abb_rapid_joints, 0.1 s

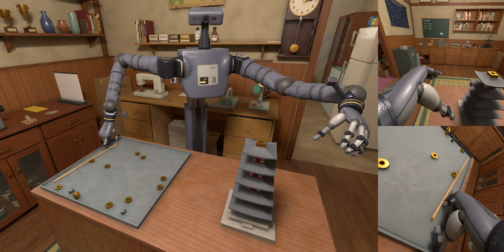R joints 80 135 -130 112 59 -24 33, 94 -579 16, -21 16 -97, 76 -59 -26, 35, tips 15 13 111, 15 82 112, 6 44 74, -10 40 66, -21 39 60. L joints 73 17 -33 32 91 -58 -16, 786 145 293, 3 -70 -71, -93 24 -28, 96, tips 15 12 123, 21 -106 124, 4 -106 125, -13 -107 122, -28 -104 102. Torso joints 712. Base. Camera 1151 -387 580, -88 23 -42, 26 97 -1
T_ROB_R: MoveAbsJ [80.4,134.6,-129.9,112.1,59.4,-24.4,32.8], vmax, fine, tool0;
T_ROB_R: g_MoveTo 35.0;
T_ROB_R: Set_thumb [15.2,12.6,110.8];
T_ROB_R: Set_index [15.0,81.6,111.6];
T_ROB_R: Set_middle [6.4,43.6,74.0];
T_ROB_R: Set_ring [-9.7,40.1,65.8];
T_ROB_R: Set_little [-21.4,39.0,59.6];
T_ROB_L: MoveAbsJ [73.4,17.2,-33.2,31.9,91.2,-58.2,-16.0], vmax, fine, tool0;
T_ROB_L: g_MoveTo 96.0;
T_ROB_L: Set_thumb [15.1,12.0,123.1];
T_ROB_L: Set_index [21.1,-105.7,124.2];
T_ROB_L: Set_middle [4.0,-106.2,125.3];
T_ROB_L: Set_ring [-12.5,-106.9,121.5];
T_ROB_L: Set_little [-28.1,-104.4,102.2];
Set_torso [712.0];
Set_base [0.0,0.0,0.0];

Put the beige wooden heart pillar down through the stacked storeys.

T_ROB_R: MoveAbsJ [81.5,134.9,-130.1,113.2,57.5,-25.8,34.3], vmax, fine, tool0;
T_ROB_R: Set_thumb [15.2,12.5,110.8];
T_ROB_R: Set_index [15.0,81.5,111.6];
T_ROB_R: Set_middle [6.4,43.8,74.0];
T_ROB_R: Set_little [-21.0,39.0,59.5];
